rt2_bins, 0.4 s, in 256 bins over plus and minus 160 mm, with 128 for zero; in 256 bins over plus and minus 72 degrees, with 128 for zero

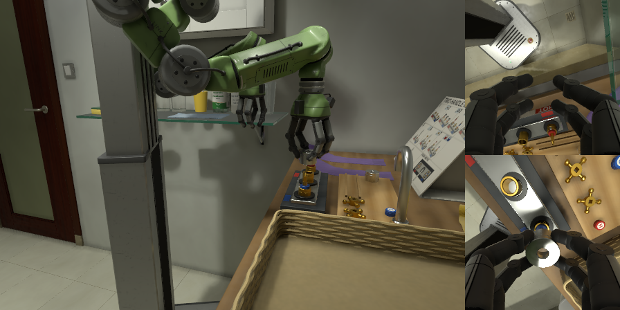R 342 -135 157, 1 0 -100, 56 -83 0, 19, tips 19 -17 146, 18 18 146, -18 19 146, -18 -18 146. L 243 170 191, 0 0 -100, 70 71 0, 24, tips 18 20 147, 18 -20 147, -18 -20 147, -18 20 147. Base. Camera 92 -827 345, 8 96 -26, 100 -8 -1

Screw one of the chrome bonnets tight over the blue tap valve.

0 125 127 117 128 128 129 246 128 128 128 128 128 127 128 128 128 128 128 128 128 128 128 128 128 128 206 128 128 128 128 128 128 128 128 128 128 128 128 128 128 128
